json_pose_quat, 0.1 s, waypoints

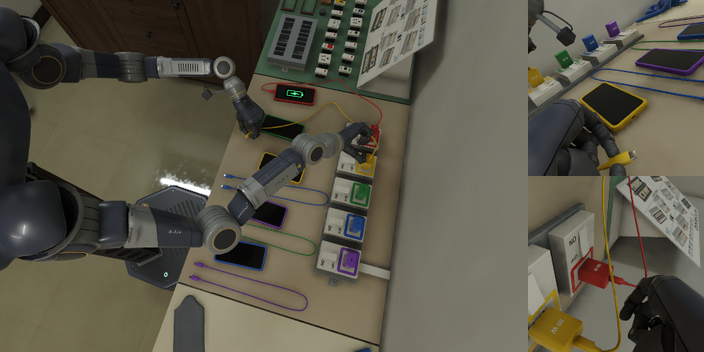R 794 -228 127, 64 -59 -49, 65 76 -6, 25, tips 16 19 106, 16 75 107, 6 43 75, -10 40 66, -22 39 60. L 506 21 28, -17 -32 -93, -38 90 -24, 1, tips 18 -35 106, 19 -56 108, 7 -45 62, -10 -43 55, -22 -43 50. Base. Camera 373 -460 920, 12 34 -93, 90 -42 -4
{"right": {"position": [0.794, -0.228, 0.127], "rotation": [0.466, 0.287, 0.813, -0.200], "gripper": 0.025, "thumb": [0.016, 0.019, 0.106], "index": [0.016, 0.075, 0.107], "middle": [0.006, 0.043, 0.075], "ring": [-0.010, 0.040, 0.066], "little": [-0.022, 0.039, 0.060]}, "left": {"position": [0.506, 0.021, 0.028], "rotation": [0.113, 0.179, -0.967, 0.143], "gripper": 0.001, "thumb": [0.018, -0.035, 0.106], "index": [0.019, -0.056, 0.108], "middle": [0.007, -0.045, 0.062], "ring": [-0.010, -0.043, 0.055], "little": [-0.022, -0.043, 0.050]}, "base": [0.000, 0.000, 0.000]}

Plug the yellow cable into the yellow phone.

{"right": {"position": [0.790, -0.227, 0.127], "rotation": [0.450, 0.294, 0.820, -0.195], "gripper": 0.022, "thumb": [0.016, 0.022, 0.106], "index": [0.016, 0.072, 0.107], "ring": [-0.010, 0.039, 0.065], "little": [-0.021, 0.039, 0.059]}, "left": {"position": [0.506, 0.020, 0.030], "rotation": [0.111, 0.195, -0.964, 0.145], "thumb": [0.019, -0.045, 0.102], "index": [0.021, -0.043, 0.100], "middle": [0.007, -0.044, 0.063], "ring": [-0.010, -0.044, 0.055], "little": [-0.021, -0.042, 0.050]}}
